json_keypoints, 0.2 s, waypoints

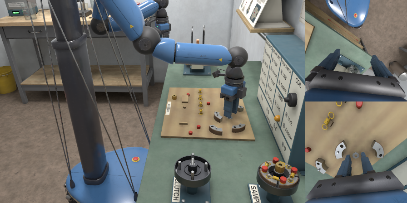R 575 -183 35, -1 0 -100, 60 80 -1, 32. L 259 284 154, 0 0 -100, -44 90 0, 94. Base. Camera 438 -1113 593, -15 86 -48, 99 15 -5
{"right": {"points": [576.1, -182.5, 154.8, 559.8, -203.3, 34.9, 590.8, -162.0, 34.7]}, "left": {"points": [258.6, 283.5, 274.2, 233.4, 335.0, 154.3, 283.8, 232.8, 154.0]}, "base": [0.0, 0.0, 0.000]}

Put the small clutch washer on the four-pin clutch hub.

{"right": {"points": [575.6, -182.5, 143.1, 559.5, -203.3, 23.2, 590.6, -162.0, 23.0]}, "left": {"points": [258.7, 283.7, 273.9, 233.5, 335.2, 154.1, 283.9, 232.9, 153.8]}, "base": [-0.1, 0.1, 0.000]}
